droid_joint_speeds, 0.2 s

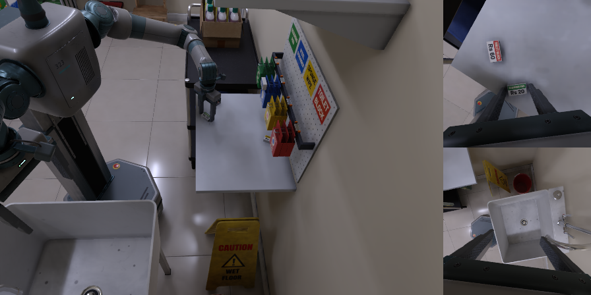R joints 2 114 21 118 -58 97 -146, 387 -462 406, 0 0 -100, 0 -100 0, 128. L joints 51 50 -60 116 67 -98 121, 518 281 22, 0 0 -100, 89 -45 0, 64. Torso joints 767. Base. Camera 803 -638 974, -13 61 -78, 96 28 7

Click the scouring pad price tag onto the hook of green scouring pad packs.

[0.00, 0.00, 0.00, 0.00, 0.00, 0.00, 0.00, 0.00, 0.00, 0.00, 0.00, -0.01, 0.01, -0.01, 0.00, 0.50, 0.000, 0.000, 0.000, 0.00]
